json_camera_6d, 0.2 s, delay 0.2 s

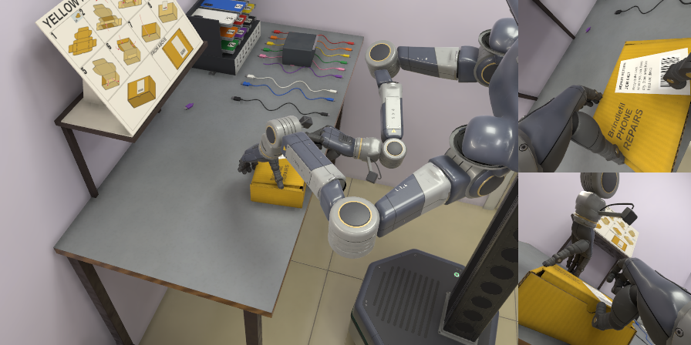R 129 -55 1301, -77 29 57, -60 -64 -48, 25, tips 17 19 106, 16 75 108, 6 44 75, -10 41 66, -22 39 59. L 18 8 1280, 12 76 64, 66 42 -63, 96, tips 15 13 123, 22 -104 125, 4 -106 125, -12 -107 122, -28 -103 103. Base. Camera 1005, -2 -69 -73
{"right": {"position": [0.129, -0.055, 1.301], "rotation": [-0.232, 0.711, -0.664, -0.597, -0.643, -0.480], "gripper": 0.025, "thumb": [0.017, 0.019, 0.106], "index": [0.016, 0.075, 0.108], "middle": [0.006, 0.044, 0.075], "ring": [-0.010, 0.041, 0.066], "little": [-0.022, 0.039, 0.059]}, "left": {"position": [0.018, 0.008, 1.280], "rotation": [0.745, -0.493, 0.450, 0.656, 0.421, -0.626], "gripper": 0.096, "thumb": [0.015, 0.013, 0.123], "index": [0.022, -0.104, 0.125], "middle": [0.004, -0.106, 0.125], "ring": [-0.012, -0.107, 0.122], "little": [-0.028, -0.103, 0.103]}, "base": [0.000, 0.000, 0.000]}

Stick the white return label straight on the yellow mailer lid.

{"right": {"position": [0.125, -0.060, 1.306], "rotation": [-0.234, 0.708, -0.666, -0.574, -0.653, -0.494], "gripper": 0.026, "thumb": [0.017, 0.018, 0.106], "index": [0.016, 0.075, 0.108], "middle": [0.006, 0.044, 0.075], "ring": [-0.010, 0.041, 0.065], "little": [-0.021, 0.039, 0.059]}, "left": {"position": [0.020, 0.013, 1.285], "rotation": [0.748, -0.491, 0.446, 0.654, 0.434, -0.620], "gripper": 0.088, "thumb": [0.017, -0.004, 0.127], "index": [0.022, -0.093, 0.128], "middle": [0.004, -0.107, 0.125], "ring": [-0.012, -0.106, 0.122], "little": [-0.028, -0.105, 0.103]}, "base": [0.000, 0.000, 0.000]}
